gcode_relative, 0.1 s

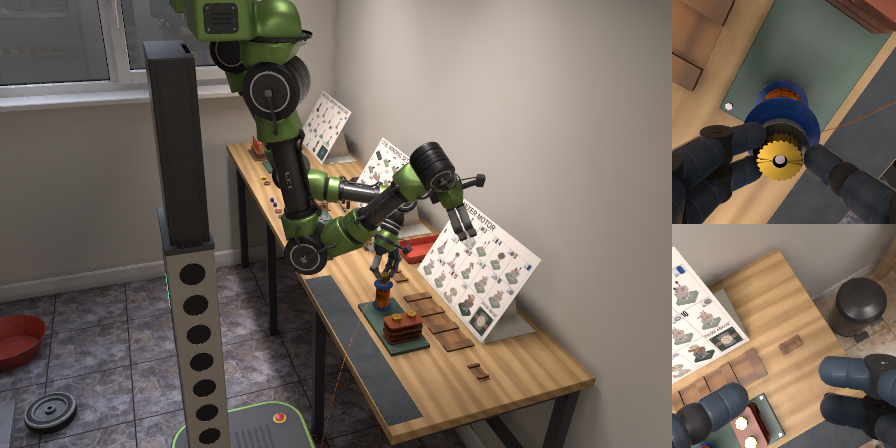R 503 -334 453, 47 -15 -87, -41 -91 -7, 38, tips 0 -28 129, 12 27 131, -12 27 131. L 451 -18 142, 0 0 -100, -90 -44 0, 24, tips 0 21 145, 12 -20 146, -12 -20 146. Base. Camera -197 -1322 1074, 31 83 -47, 94 -34 3

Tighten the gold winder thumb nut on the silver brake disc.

T1 G91 G1 X0.0 Y0.0 Z0.0 A0.0 B0.0 C0.0 S38.0
T2 G91 G1 X0.0 Y0.0 Z0.0 A0.0 B0.0 C9.9 S24.0
